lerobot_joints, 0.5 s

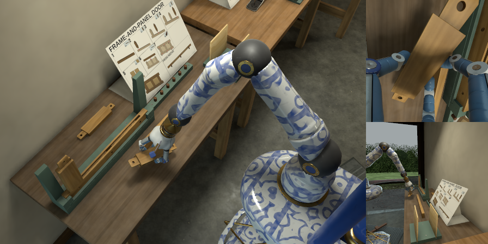R joints 0 43 17 113 -5 4 31, 552 161 92, 32 25 -91, 92 -32 23, 44, tips 0 -37 146, 21 17 144, -21 17 144. Torso joints 580. Base. Camera 57 621 1242, 35 -45 -82, -79 -61 0
{"j1.pos": 0.4, "j2.pos": 42.9, "j3.pos": 16.9, "j4.pos": 113.0, "j5.pos": -4.7, "j6.pos": 3.8, "j7.pos": 31.5, "grip.pos": 31, "thumb_x.pos": 0.0, "thumb_y.pos": -36.5, "thumb_z.pos": 146.3, "index_x.pos": 20.9, "index_y.pos": 17.4, "index_z.pos": 144.3, "middle_x.pos": -20.8, "middle_y.pos": 17.2, "middle_z.pos": 144.3, "t1.pos": 579.8, "forward.pos": 0.0, "left.pos": 0.0, "turn_left.pos": 0.0}

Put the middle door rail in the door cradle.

{"j1.pos": 3.8, "j2.pos": 43.4, "j3.pos": 21.5, "j4.pos": 121.8, "j5.pos": -1.4, "j6.pos": -23.4, "j7.pos": 36.0, "grip.pos": 21, "thumb_x.pos": 0.0, "thumb_y.pos": -21.4, "thumb_z.pos": 142.3, "index_x.pos": 14.4, "index_y.pos": 8.3, "index_z.pos": 140.6, "middle_x.pos": -13.7, "middle_y.pos": 7.8, "middle_z.pos": 140.7, "t1.pos": 579.3, "forward.pos": 0.0, "left.pos": 0.0, "turn_left.pos": 0.0}
